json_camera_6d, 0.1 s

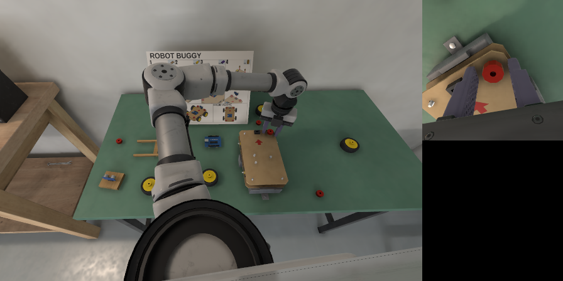R 232 -36 709, -1 58 81, 95 26 -17, 37. Base. Head -7 54. Camera 634, 0 -58 -81
{"arm": {"position": [0.232, -0.036, 0.709], "rotation": [0.313, -0.771, 0.555, 0.950, 0.261, -0.173], "gripper": 0.037}, "base": [0.000, 0.000, 0.000], "head": [-0.128, 0.948]}

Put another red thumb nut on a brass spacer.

{"arm": {"position": [0.233, -0.045, 0.694], "rotation": [0.296, -0.775, 0.558, 0.955, 0.247, -0.163], "gripper": 0.037}, "base": [0.000, 0.000, 0.000], "head": [-0.128, 0.948]}
